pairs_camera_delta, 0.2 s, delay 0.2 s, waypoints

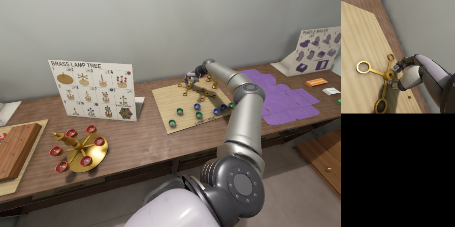R 128 -199 775, 0 59 81, -66 -61 45, 31, tips 13 17 104, 20 60 105, 5 60 105, -8 34 55. Base. Head -31 54. Camera 557, 0 -59 -81

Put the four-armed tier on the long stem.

position x=+0 y=+10 z=+14 rotation rx=+0.0 ry=+0.9 rz=+1.3 grip=-7 thumb thumb_x=+0 thumb_y=+3 thumb_z=+0 index index_x=+0 index_y=-4 index_z=+0 middle middle_x=+0 middle_y=-5 middle_z=+0 ring ring_x=+0 ring_y=+0 ring_z=+0 | base forward=+0 left=-1 turn_left=+0.0
